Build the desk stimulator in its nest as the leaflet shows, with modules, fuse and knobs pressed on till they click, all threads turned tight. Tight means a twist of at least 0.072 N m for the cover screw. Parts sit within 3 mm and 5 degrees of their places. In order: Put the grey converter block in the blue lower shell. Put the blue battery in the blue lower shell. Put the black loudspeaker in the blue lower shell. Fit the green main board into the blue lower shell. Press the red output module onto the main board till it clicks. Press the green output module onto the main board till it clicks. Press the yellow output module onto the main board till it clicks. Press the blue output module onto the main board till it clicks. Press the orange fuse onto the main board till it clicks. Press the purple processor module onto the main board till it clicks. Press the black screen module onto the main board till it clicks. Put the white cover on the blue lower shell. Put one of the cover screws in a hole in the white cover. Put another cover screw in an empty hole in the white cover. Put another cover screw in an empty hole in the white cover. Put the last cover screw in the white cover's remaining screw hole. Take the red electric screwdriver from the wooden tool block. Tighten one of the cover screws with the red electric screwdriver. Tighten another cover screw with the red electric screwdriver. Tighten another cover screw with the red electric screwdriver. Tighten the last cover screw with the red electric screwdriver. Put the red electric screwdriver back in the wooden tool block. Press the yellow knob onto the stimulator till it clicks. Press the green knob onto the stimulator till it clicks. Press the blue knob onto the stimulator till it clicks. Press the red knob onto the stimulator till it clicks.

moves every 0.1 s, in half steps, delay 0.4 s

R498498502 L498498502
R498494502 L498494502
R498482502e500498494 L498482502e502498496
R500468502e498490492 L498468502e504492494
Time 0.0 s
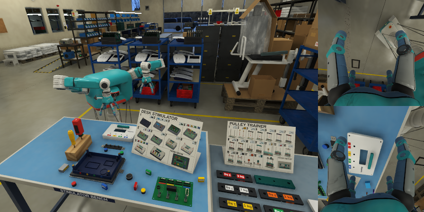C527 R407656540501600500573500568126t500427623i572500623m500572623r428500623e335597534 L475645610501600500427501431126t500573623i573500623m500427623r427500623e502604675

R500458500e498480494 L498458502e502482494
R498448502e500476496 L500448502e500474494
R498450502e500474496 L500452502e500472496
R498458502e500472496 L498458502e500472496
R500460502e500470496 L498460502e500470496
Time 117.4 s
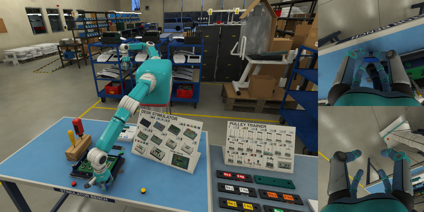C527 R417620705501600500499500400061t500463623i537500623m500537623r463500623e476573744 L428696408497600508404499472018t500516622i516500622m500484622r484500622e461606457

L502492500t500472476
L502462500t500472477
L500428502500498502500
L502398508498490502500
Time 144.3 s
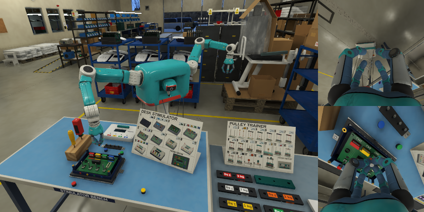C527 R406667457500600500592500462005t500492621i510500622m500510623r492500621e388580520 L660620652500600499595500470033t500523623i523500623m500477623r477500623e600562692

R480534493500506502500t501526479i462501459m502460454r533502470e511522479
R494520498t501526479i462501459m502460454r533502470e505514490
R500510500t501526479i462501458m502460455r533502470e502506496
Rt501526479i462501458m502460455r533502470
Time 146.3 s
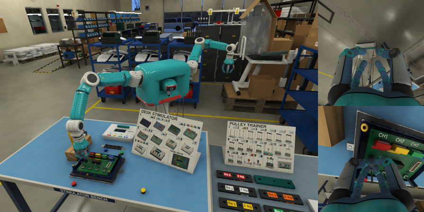C527 R389683447504600497573495432004t500492621i510500622m500510623r492500621e396586506 L660620652500600499595500469033t500523623i523500623m500477623r477500623e600562692

R500504502t501525479i461502457m502460452r533502470
R498506502t501525479i461502457m502460452r533502470
R500508502t501525480i461502457m502460453r533502471
R500512504t501526480i461502457m502460452r533502471
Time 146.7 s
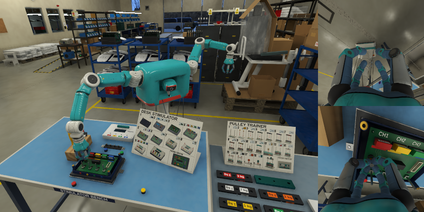C527 R389684447504600497573495432004t500492621i510500622m500510622r492500621e397587505 L660620652500600499595500469033t500523623i523500623m500477623r477500623e600562692

R498514504t501526479i461502456m502460451r533502470
R498516502t501526479i461502456m502460451r533502470
R500520502t501526480i461502457m502460452r533502471
R500520502t501526479i461502456m502460451r533502470
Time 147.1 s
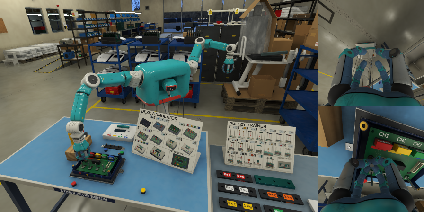C527 R389685447504600497573495432004t500492621i510500622m500510622r492500621e397587505 L660620652500600499595500470033t500523623i523500623m500477623r477500623e600562692

R500520504t501526479i461502457m502460452r533502470
R500524502t501526479i461502457m502460452r533502470
R498500498500500500500t500528476i462500461m500461459r536500461
R500500500502500500500
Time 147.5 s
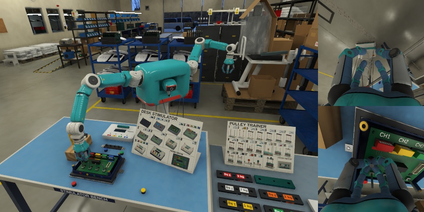C527 R389687447504600497573495432004t500492621i510500621m500510622r492500621e397588504 L660620652500600499595500469033t500523623i523500623m500477623r477500623e600562692

hold
hold
hold
Rm500460458r535500463
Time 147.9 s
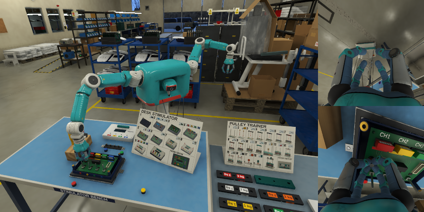C527 R389686446504600496573495432004t500492621i510500621m500510622r492500621e397588504 L660620652500600499595500469033t500523623i523500623m500477623r477500623e600562692

R500504502
R500504502504500498500
R500506502506500494500
R498508502508500493500
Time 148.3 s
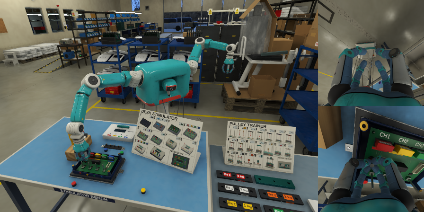C527 R389686447504600497573495432004t500492621i511500621m500510622r493500620e397588504 L660620652500600499595500469033t500523623i523500623m500477623r477500623e600562692

R498510502508500495500
R498512502504500496500
R500516502
R500520502
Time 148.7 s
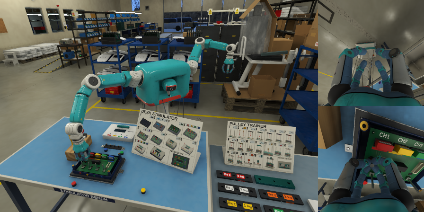C527 R389686447507600499573495431004t500492621i511500621m500510622r493500620e398589503 L660620652500600499595500470033t500523623i523500623m500477623r477500623e600562692

R500522502
R500526502
R500530504
R500530504504498500500
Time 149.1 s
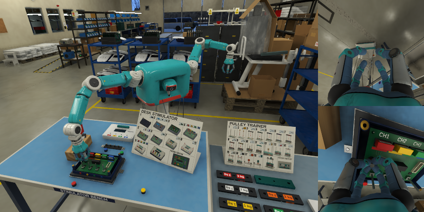C527 R389687446509600501572494431004t500492621i511500621m500510622r493500620e398591502 L660620652500600499595500470033t500523623i523500623m500477623r477500623e600562692

R496502496500500500500
R498498496
Rt500525478i459500459r532500467
hold
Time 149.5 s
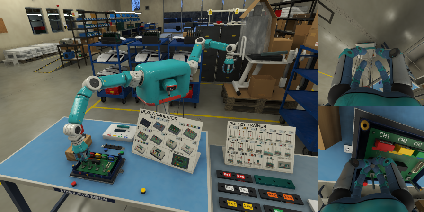C527 R388687446509600500572494431004t500493620i511500621m500510622r493500619e399592502 L660620653500600499595500470033t500523623i523500623m500477623r477500623e600562692

hold
hold
hold
hold
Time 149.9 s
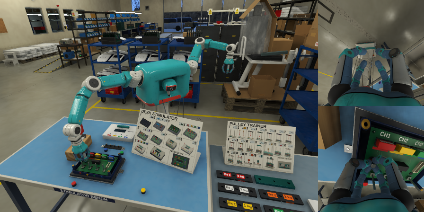C527 R388687446509600500572494431002t500494620i513500622m500510622r495500618e398591502 L660620652500600499595500469033t500523623i523500623m500477623r477500623e600562692

hold
hold
Rt500523482i463500467m500464466r529500473
Rt500510494i481500489m500482489r514500491
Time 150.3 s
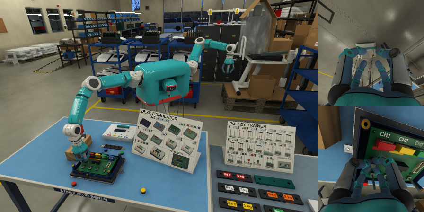C527 R388687446509600501572494431002t500494620i513500622m500509622r495500618e398591502 L660620652500600499595500470033t500523623i523500623m500477623r477500623e600562692

Rt500499500i500500501m500500501r500500501
Rt500498500i501500500m500502500r498500500
Rt500497499i502500499m500502499r497500499
Rt500497499i502500499m500503499r497500499
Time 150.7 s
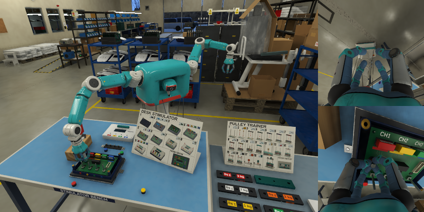C527 R388687446509600501572494431003t500493620i513500622m500510622r495500618e398591502 L660620652500600499595500470033t500523623i523500623m500477623r477500623e600562692

Rt500493501i505500499m500508500r492500502
Rt500492502i505500500r491500503
Rr491500504
Rt500496502i501500501r493500503
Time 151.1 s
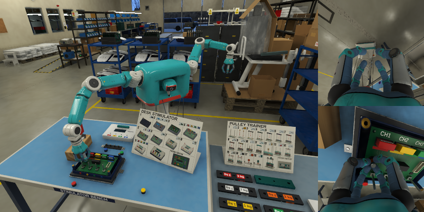C527 R388688446509600500572494431009t500490620i516500623m500512622r492500619e398591502 L660620652500600499595500469033t500523623i523500623m500477623r477500623e600562692

hold
R500496502t500498501
hold
R500496500
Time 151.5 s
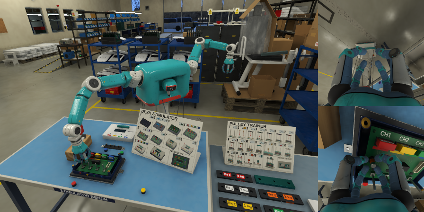C527 R388688446509600500572494431023t500482622i521500623m500519623r483500622e398591502 L660620652500600499595500469033t500523623i523500623m500477623r477500623e600562692

R500494500r499500500
R500494500
R500494500
hold
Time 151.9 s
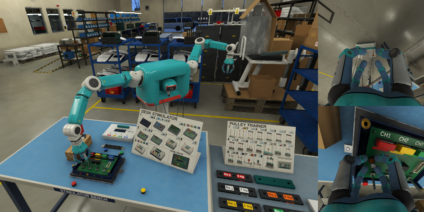C527 R388687446509600500572494431026t500480623i520500623m500520623r481500623e398591502 L660620652500600499595500469033t500523623i523500623m500477623r477500623e600562692

hold
hold
R509470509500498500500
R525440518500492500500
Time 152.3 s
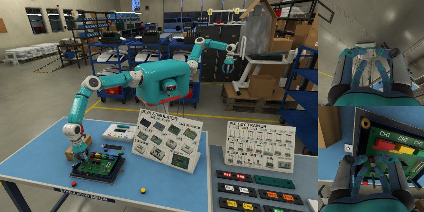C527 R388687446509600500572494431026t500480623i520500623m500520623r480500623e398591502 L660620652500600499595500469033t500523623i523500623m500477623r477500623e600562692

R552428537498470502500
R577434557496446504500
R590450568496434504500
R598470572496430504500
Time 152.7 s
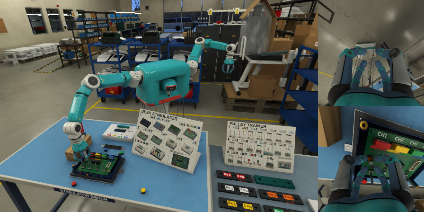C527 R390683447509600501573494432026t500480623i520500623m500520623r480500623e397589504 L660620651500600500595500469033t500523623i523500623m500477623r477500623e600562692

R602496572498428504500
R600516572498428506500
R590530566500434504500
R579538559500444502500
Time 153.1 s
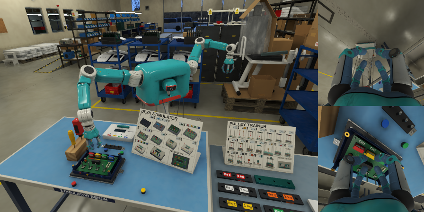C527 R406670459506600500594495466027t500480623i520500623m500520623r480500623e390579517 L660620652500600500595500469033t500523623i523500623m500477623r477500623e600562692

R561538546500462502500
R542530533500480502500
R521514517500492500500
R506502506
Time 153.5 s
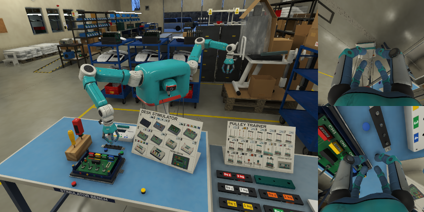C527 R427675474501600500599499517027t500480623i520500623m500520623r480500623e389578519 L660620652500600500595500469033t500523623i523500623m500477623r477500623e600562692

R500498502
hold
R500496500t500497500i504500500m500504500r497500500
R500486500500502500500
